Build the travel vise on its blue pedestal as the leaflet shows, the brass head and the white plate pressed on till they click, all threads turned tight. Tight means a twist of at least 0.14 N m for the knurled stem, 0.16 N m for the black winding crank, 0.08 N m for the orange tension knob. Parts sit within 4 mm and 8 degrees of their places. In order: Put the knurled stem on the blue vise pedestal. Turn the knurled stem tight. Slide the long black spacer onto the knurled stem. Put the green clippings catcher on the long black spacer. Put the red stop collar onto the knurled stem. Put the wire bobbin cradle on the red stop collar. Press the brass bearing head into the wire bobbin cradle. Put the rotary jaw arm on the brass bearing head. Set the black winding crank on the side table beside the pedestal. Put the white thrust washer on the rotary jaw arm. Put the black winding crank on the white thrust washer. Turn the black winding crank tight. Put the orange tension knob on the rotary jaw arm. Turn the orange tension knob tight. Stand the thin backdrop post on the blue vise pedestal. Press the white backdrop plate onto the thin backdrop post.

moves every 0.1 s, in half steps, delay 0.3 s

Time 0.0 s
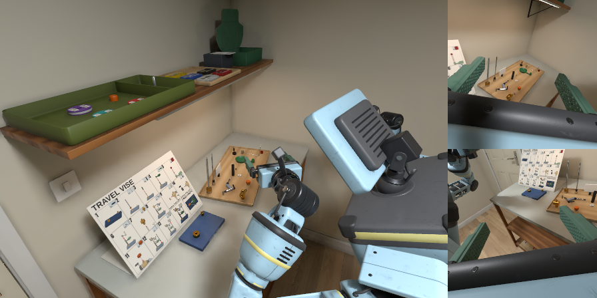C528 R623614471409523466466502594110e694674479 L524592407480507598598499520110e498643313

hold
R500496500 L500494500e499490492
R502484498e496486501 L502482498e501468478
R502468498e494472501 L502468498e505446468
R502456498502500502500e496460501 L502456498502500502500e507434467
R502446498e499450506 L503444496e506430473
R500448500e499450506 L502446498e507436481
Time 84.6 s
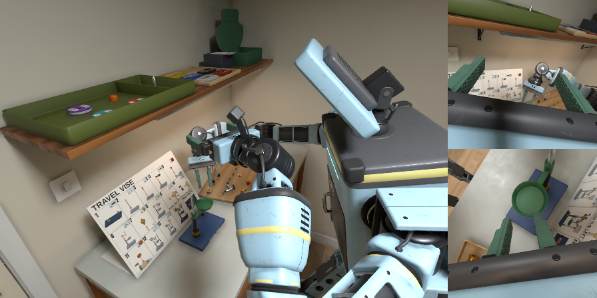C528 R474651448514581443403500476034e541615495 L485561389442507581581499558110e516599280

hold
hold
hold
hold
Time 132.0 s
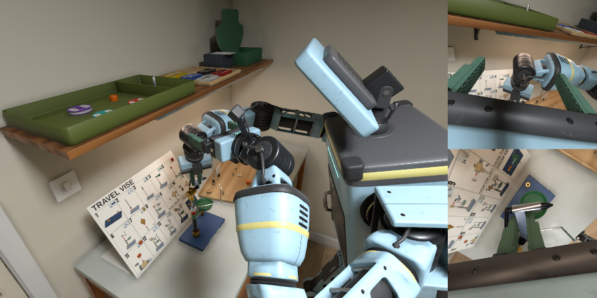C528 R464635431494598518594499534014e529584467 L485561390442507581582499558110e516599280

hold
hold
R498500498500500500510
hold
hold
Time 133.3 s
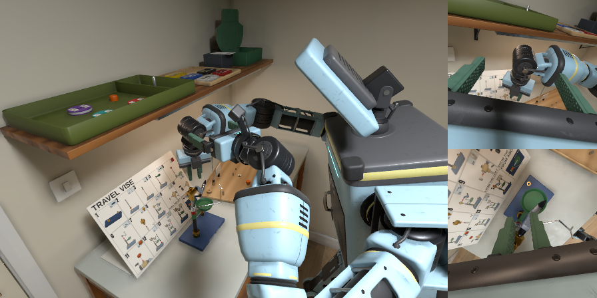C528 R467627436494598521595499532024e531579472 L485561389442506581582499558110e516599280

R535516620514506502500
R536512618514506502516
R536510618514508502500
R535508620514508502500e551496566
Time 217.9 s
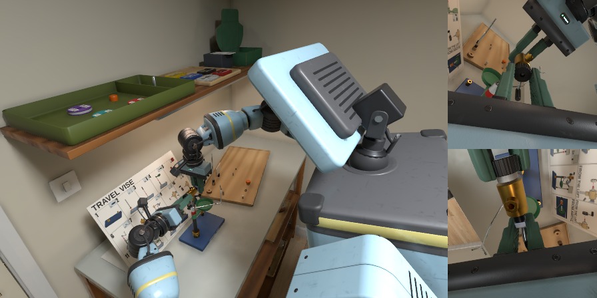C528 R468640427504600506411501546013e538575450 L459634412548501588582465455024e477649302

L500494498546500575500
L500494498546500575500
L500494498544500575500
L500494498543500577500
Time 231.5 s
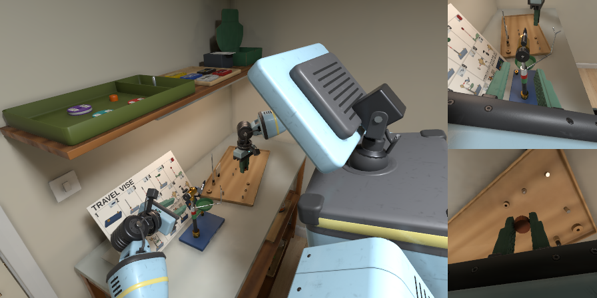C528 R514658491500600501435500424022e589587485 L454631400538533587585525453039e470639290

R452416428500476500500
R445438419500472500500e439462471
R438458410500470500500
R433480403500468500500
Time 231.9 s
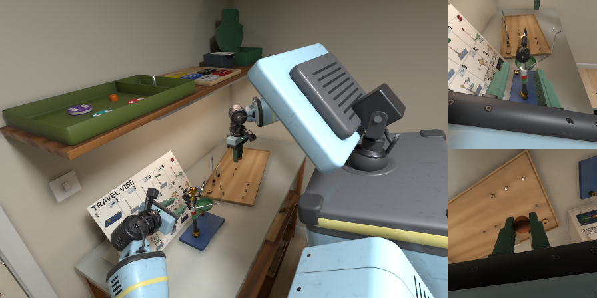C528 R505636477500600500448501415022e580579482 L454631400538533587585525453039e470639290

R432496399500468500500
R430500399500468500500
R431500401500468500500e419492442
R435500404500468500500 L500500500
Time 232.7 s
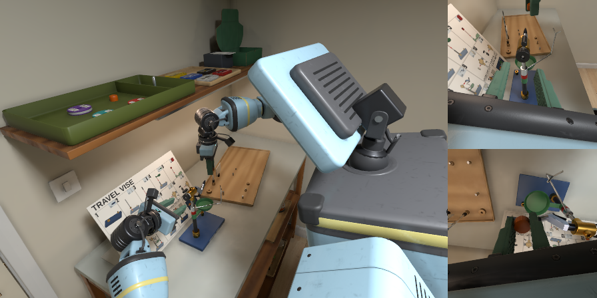C528 R476628436501600501493501400022e546574460 L454632400538533586585525453039e470639290

hold
R500500500
hold
L502500502500500500497
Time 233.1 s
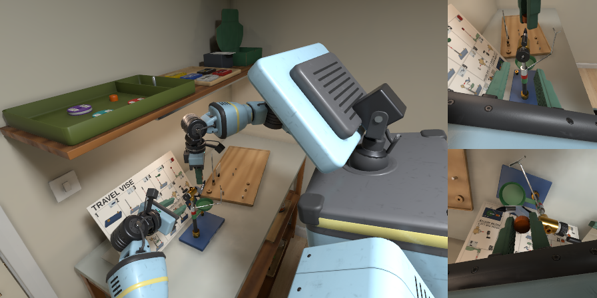C528 R470628426501600501503501400022e541575454 L454632400538533587585525453039e470639290

L508502517
L513504534502500502500
L515506538
L514506532
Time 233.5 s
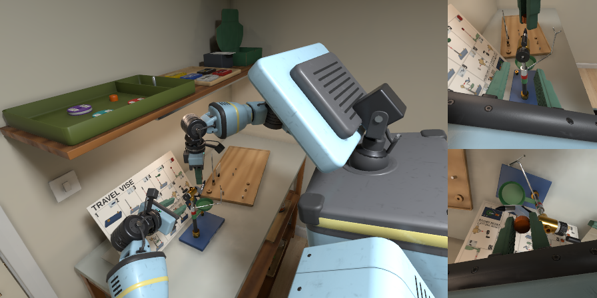C528 R470628426501600501503501400022e541575454 L454632401538533587585525453036e470639291

L512506528
L511508524
L508506515
L501502506500500500464
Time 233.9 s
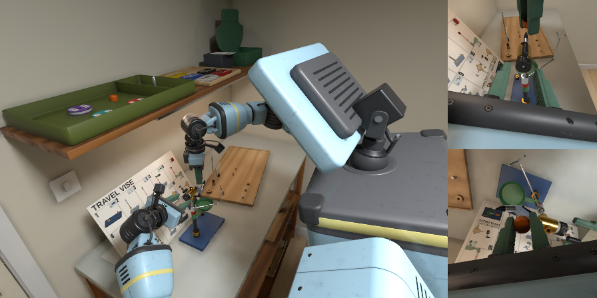C528 R470629427501600501503501400022e541575454 L457633409537533587585526453036e470640296

hold
hold
hold
L500500500498500498500
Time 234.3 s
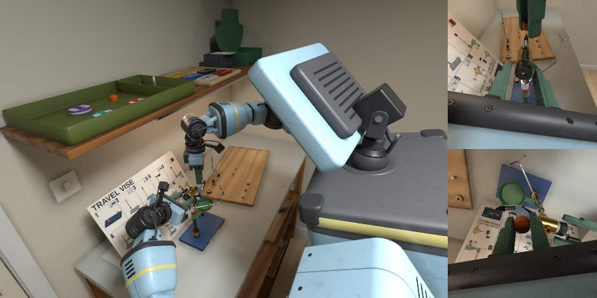C528 R470628427501600501503501400022e541575454 L458634412538533587584526453025e471640298

L500500498494500487500
L500500498488500474500
L500500500481500465500
L500500500477500460500
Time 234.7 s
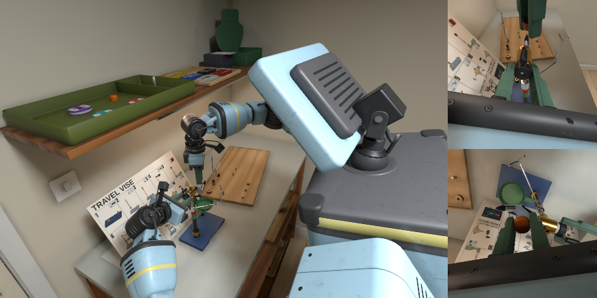C528 R470628427501600501503501400022e541575454 L458634412538533586585524453024e470640299

L500500500476500458500
L500500500478500458500
L500500500481500465500
L500500498485500476500
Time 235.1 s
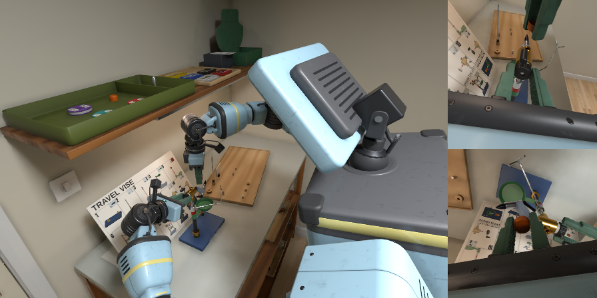C528 R470628427501600501503501400022e541575454 L458634411547534581587493452024e469637303

L500498498492500487500
L500500500
hold
hold
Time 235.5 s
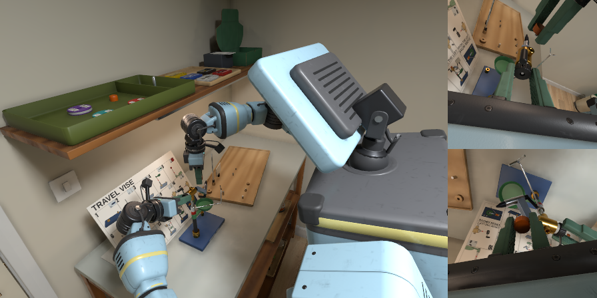C528 R470628427501600501503501400022e541575454 L459634411555532577583467455024e468635305

R485498480
R467496461498498500500
R462498456
R467498463
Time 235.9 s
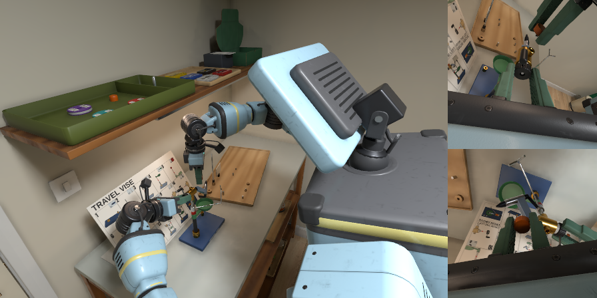C528 R468628425501600501503501400022e540575453 L459634412555532577582466455024e468635306

R483498479
R495498493
R500500500
hold
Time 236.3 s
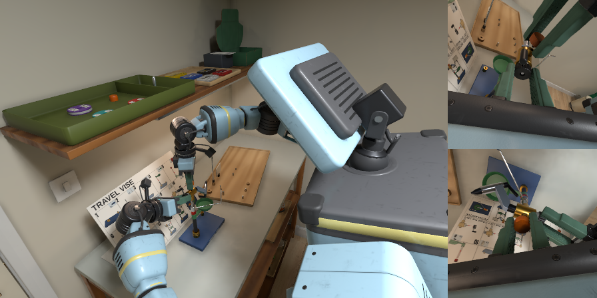C528 R462628417501600500504500400022e534576444 L459634411555532577582466455024e468635306

hold
R498502500
R498506500500502500500
R500510500
R500512500
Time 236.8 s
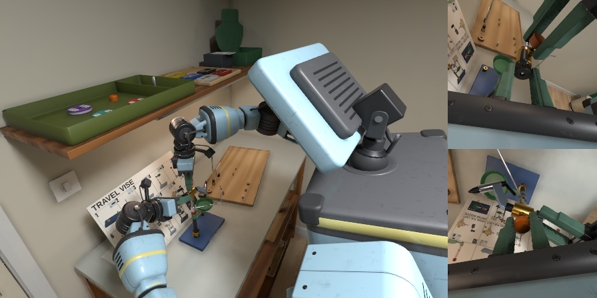C528 R462628417501600500504500400022e534576444 L459634411555532577582466455024e468635306

R500516500
R500520500
R500520500
hold
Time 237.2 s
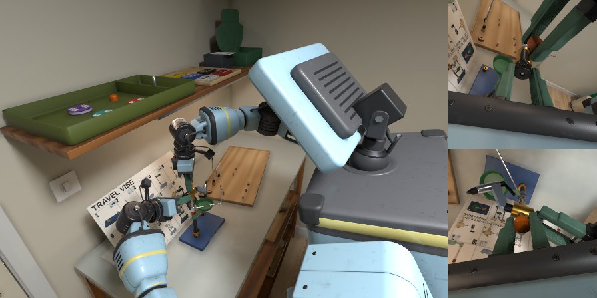C528 R462629417500600500503500400022e534576444 L459634411555532577583466455024e468635306

hold
R508506501
R518492499
R549482495e529474535
R571474496
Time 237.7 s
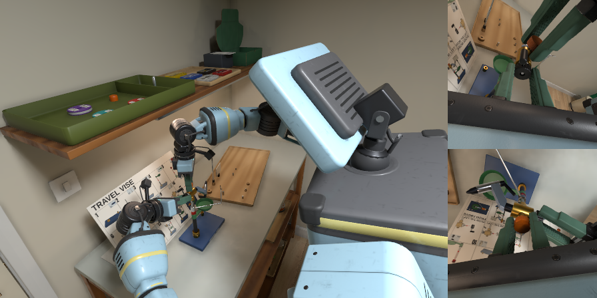C528 R462629417500600500503500400022e534576445 L459634411555532577582466455024e468635306

R556488520
R522504546500502500500
R487516549 L498498500
R470518540
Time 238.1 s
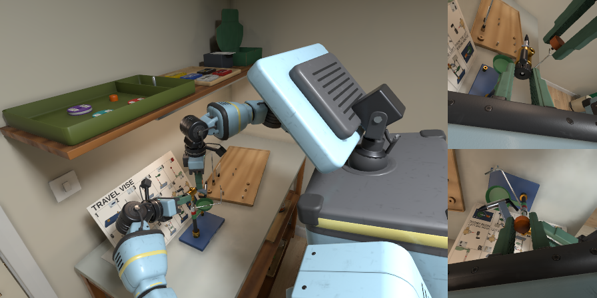C528 R473625418500600500503500400022e542572454 L459634411555533577583466455024e468635306

R479512521
hold
hold
R500500500
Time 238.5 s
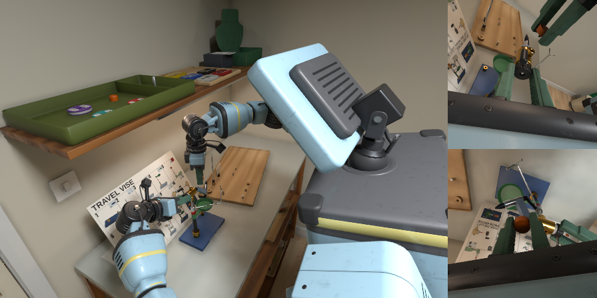C528 R470629427501600500502500400022e541575455 L459634411556533576582466454024e468635306

R496500497
R483500479
R469498461
R464498456
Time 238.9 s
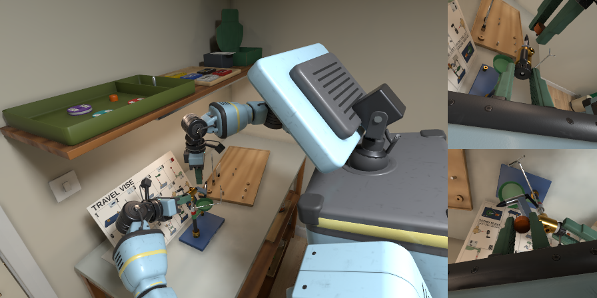C528 R469628426500600500502500400022e541575455 L459634411555533576582466455024e468635306

R469498461
R481500477500500500500
hold
R500500500
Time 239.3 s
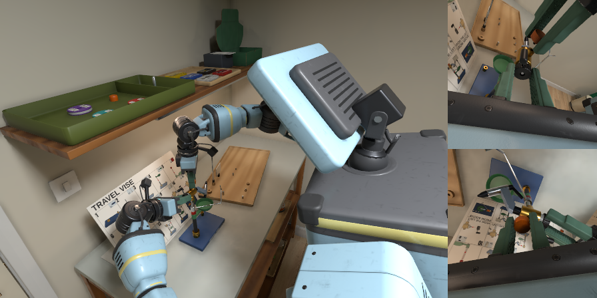C528 R463628418501600500502500400022e534576445 L459634411555533577582466455024e468635306

hold
R500500498
R500502498
R500506498
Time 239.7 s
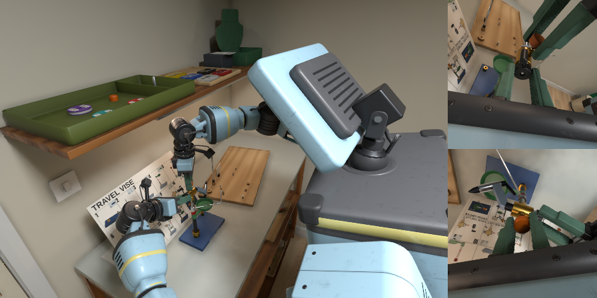C528 R462628417501600500502500400022e534576444 L459634411555533577582466455024e468635306

R500510500
R500514500
R500514500
R502518500
R500520500
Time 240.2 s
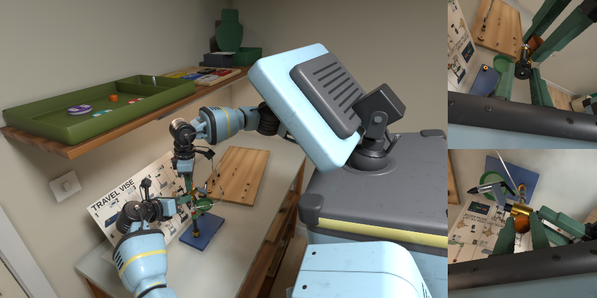C528 R462629417501600500502500400022e534576444 L459634411555533577583466455024e468635306

R500520500498500498500
hold
hold
R502508500
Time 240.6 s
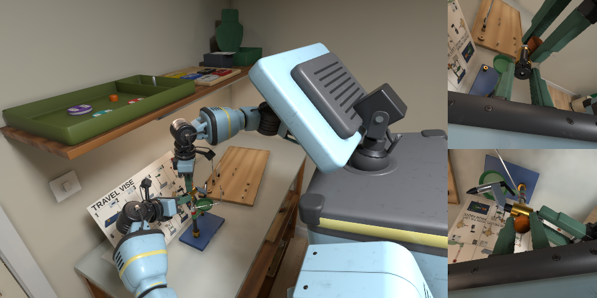C528 R462629417500600500502500400022e534576445 L459634411555532577583466455024e468635306

R502498500
R500496500 L498498500500500500500
R500496500
hold
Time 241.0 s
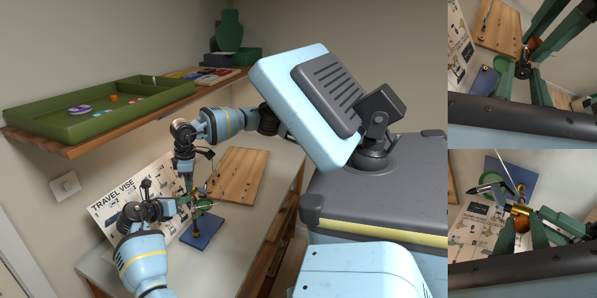C528 R462629417501600500502500400022e534577445 L459634411556532577582466455024e468635306

hold
R500498498
R498496498
R498496498
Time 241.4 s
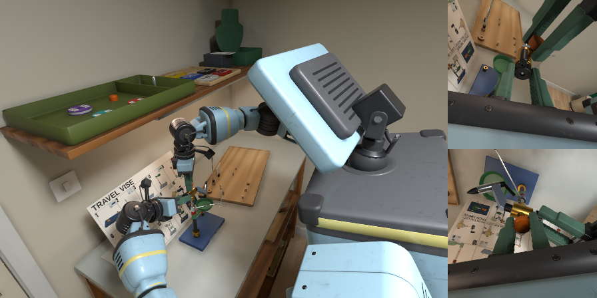C528 R462628417501600500502500400022e534576444 L459634411555532577583466455024e468635306

hold
hold
R500504500
R500508500502500500500
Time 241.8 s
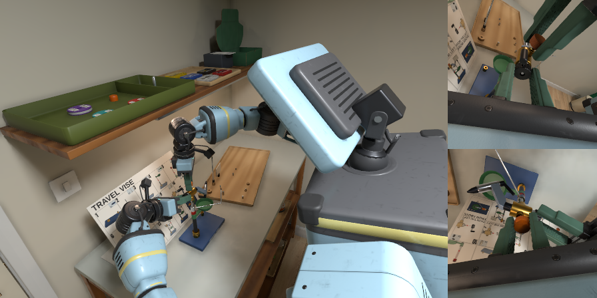C528 R462628417501600500502500400022e534576444 L459634411555533577583466455024e468635306

R500512500
R500514500
R502516500
R502520500
hold
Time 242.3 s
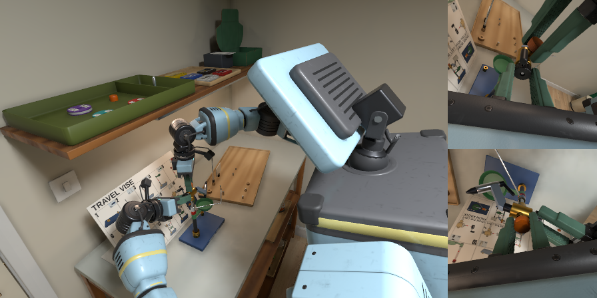C528 R462629417500600501502501400022e533576444 L459634411555533577583466455024e468635306

R500522500
hold
hold
R500508500e499496496
R500498500
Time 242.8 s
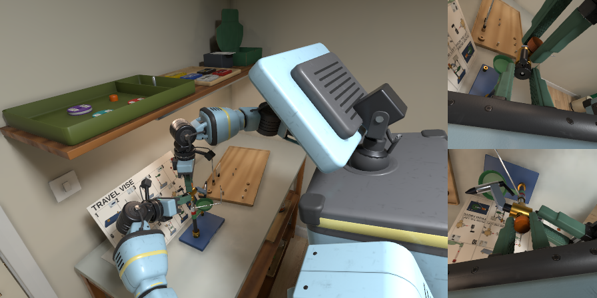C528 R462629417500600500502500400022e534577444 L459634411555532577583466455024e468635306

R500496500500500498500
hold
hold
hold
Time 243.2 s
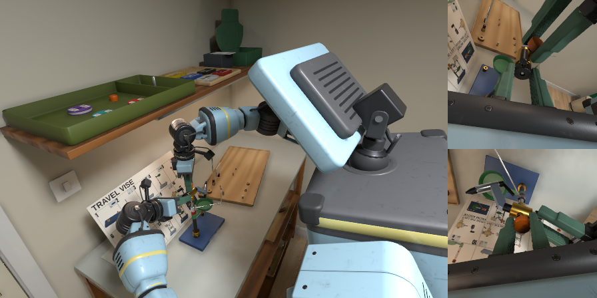C528 R462629417501600500502500400022e533576444 L459634411555532577582466455024e468635306

R501498504
R503496507
hold
hold
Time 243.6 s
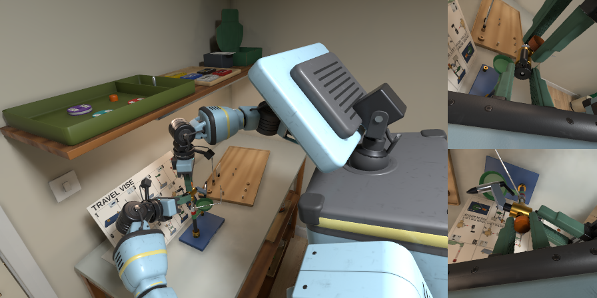C528 R462628417501600501502500400022e534575444 L459634411555533577583466455024e468635306

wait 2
R500504500
R500508500
R502512500
R502514500
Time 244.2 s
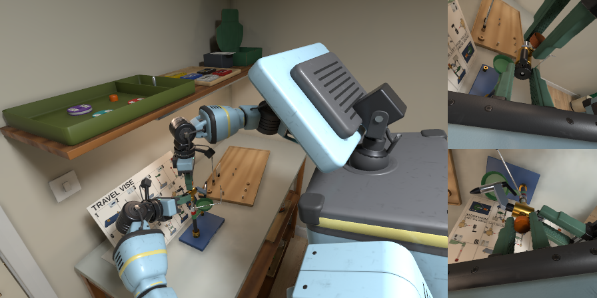C528 R462628417501600500502500400022e534575444 L459634411555533577583466455024e468635306

R500514500
R500514500
R500510500
hold
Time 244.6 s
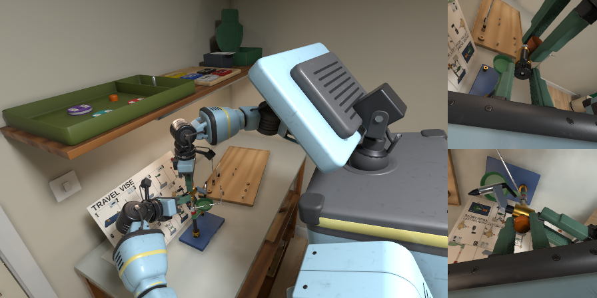C528 R462630417501600500502500400022e534576445 L458634411555533577583466455024e468635306

hold
R500512500500524500500
R500512500500550500500
R500512500502578498500
R500512500502600498500
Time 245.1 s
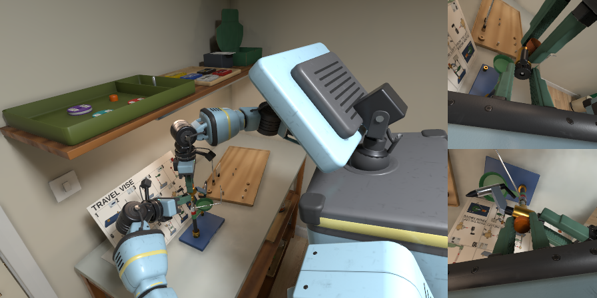C528 R462630417501600500500500400022e534576445 L458634411555532577583466455024e468635306

R498512500502610498500
R500512500502612498500e499486492
R498512500502612500500
R498512500502612500500
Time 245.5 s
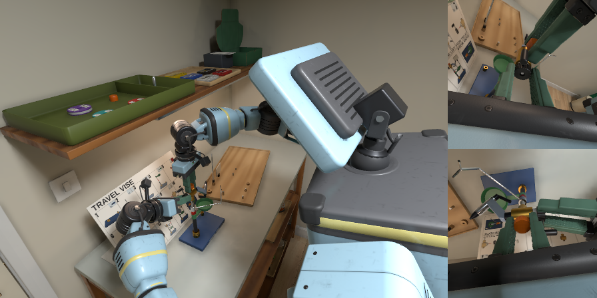C528 R462630417501600500441500420022e534575444 L459634411555532577583466455024e468635306

R498512500502612498500
R498512500502612498500
R498512500502612500500
R498512502502610500500e501486492
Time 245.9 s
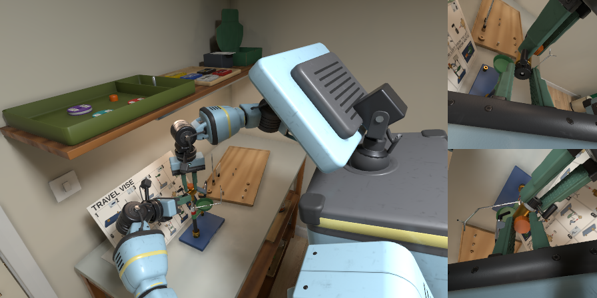C528 R462630417501600500400501490022e534572443 L458634411555532577583466455024e468635306

R498512502502610500500
R498512502502612500500
R498512502502612500500
R498512502502612500500
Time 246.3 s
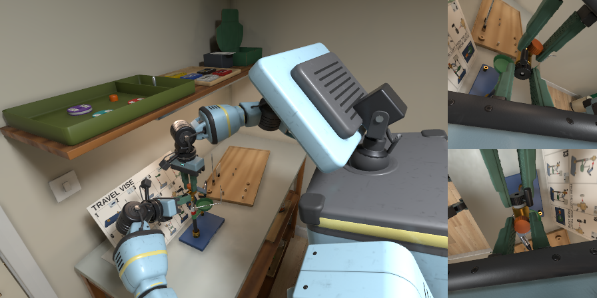C528 R462630417501600500426501568022e534569441 L458634411555533577583466455024e468635306

R498512502502614500500
R500512502502612500500e498482486
R500512502504612501500
R500512502504612499500
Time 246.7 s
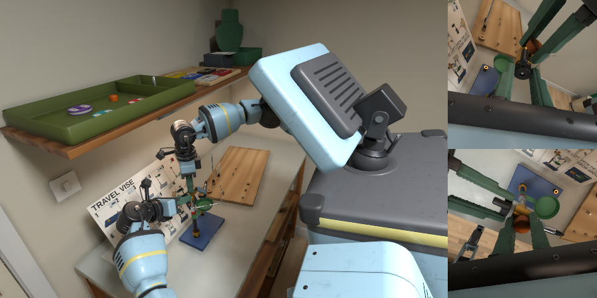C528 R462630417501600499501501600022e535566440 L458634411555533577583466455024e468635306

R500512502502612498500
R500512502502612498500
R502512502502612498500
R502512502502612498500
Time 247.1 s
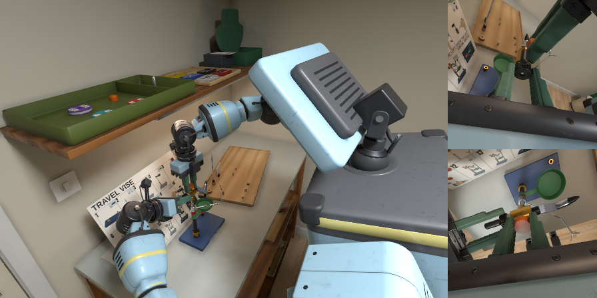C528 R462630417501600499575500566022e535562437 L458634411555533577583466455024e468635306

R502512502502612498500e497482475
R502512502502608498500e497484475
R502512502502588498500e495500493
R500512502502564498500e498514512
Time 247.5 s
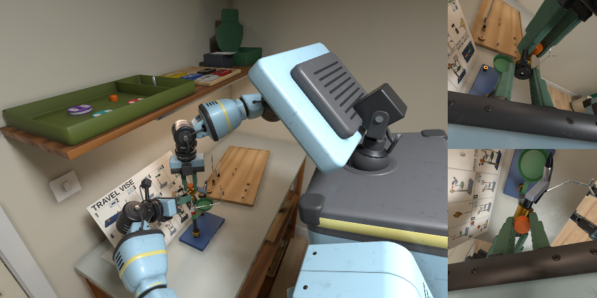C528 R462630417500600499599499487022e536558433 L459634411555533577583466455024e468635306

R500512502502534498500e496516512
R500510502502512498500
R500504502
R500498502
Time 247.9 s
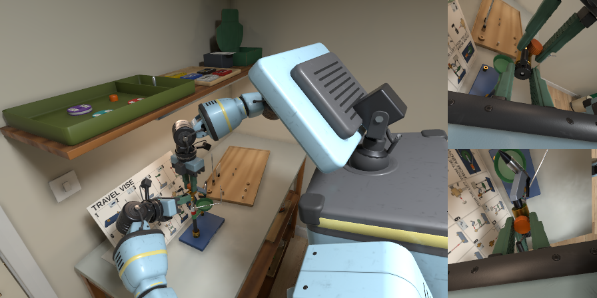C528 R462630417501600499576499435022e536559434 L459634411555533577583466455024e468635306

hold
hold
R502498500502500500510
R500498500502500500507
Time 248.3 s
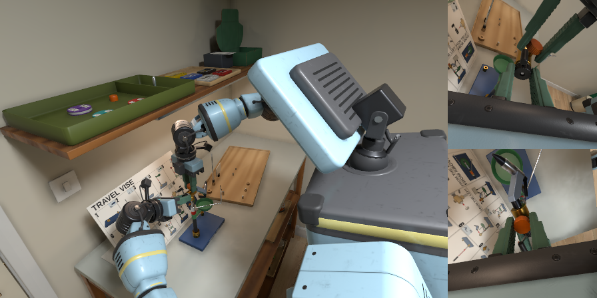C528 R462630417501600500574499433022e535559434 L458634411555533577583466455024e468635306

R500500500500500500500
hold
R500502498500486500500
R500504498500464500500
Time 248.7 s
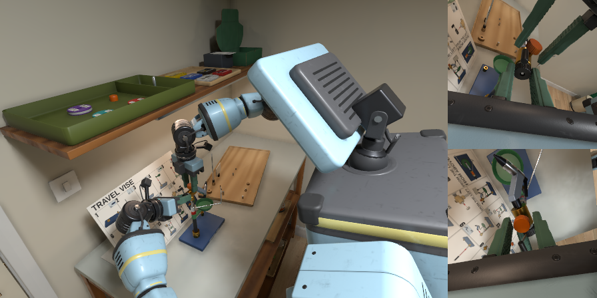C528 R462630418501600500574499433029e536559434 L459634412555533577583466455024e468635306

R500506500500436500500
R500504500500408500500
R500500500498392500500
R500500498498386500500
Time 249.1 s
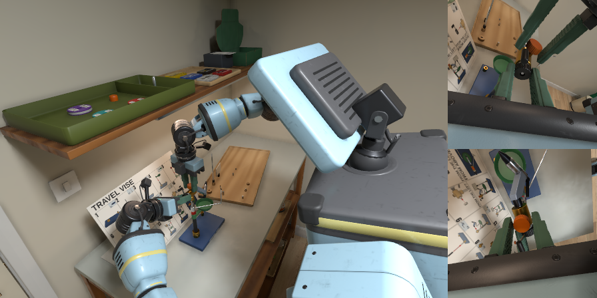C528 R462630417501600500586499448029e535560435 L459634412555532577583466455024e468635306

R500500500500386500500
R500502500500386500500
R500502498500386500500e499512508
R500500500498386500500
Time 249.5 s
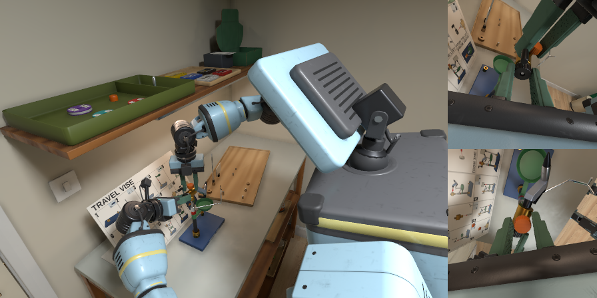C528 R462631417501600500596499527029e535564439 L459634412555532577583466455024e468635306

R500502498498384500500
R500502500498386500500
R500502498500386500500
R500502498500386500500
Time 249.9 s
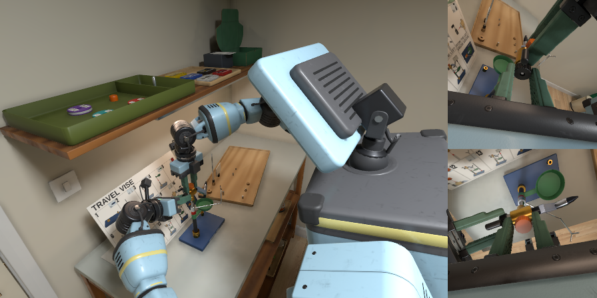C528 R462631417501600500541499591029e535568441 L459634411555532577583466455024e468635306

R500500500500386500500e499508504
R500500500500384500500
R500498500498386500500
R500502500498386500500
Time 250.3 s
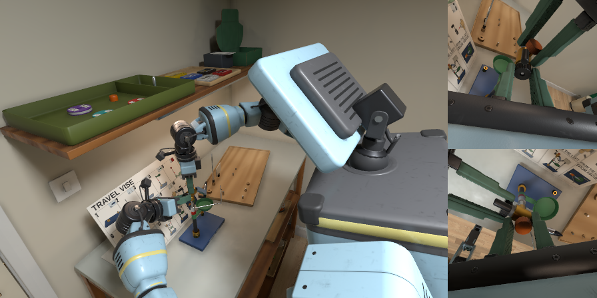C528 R462631417501600501458500591029e534571443 L459634411555532577583466455024e468635306

R500500500500386500500
R500500498500386500500
R498500498498400500500
R500500500500422500500e500502500
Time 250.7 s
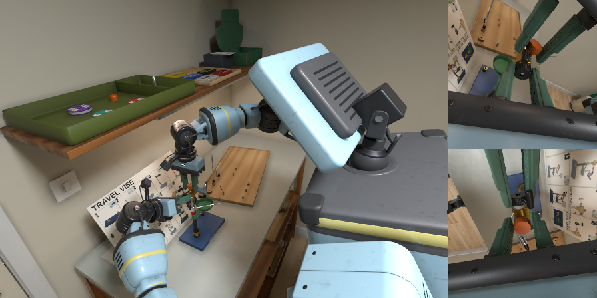C528 R462631417501600500403501526029e534574444 L459634412555532577582466455024e468635306

R500500500500450500471
R500498500500478500500
hold
hold
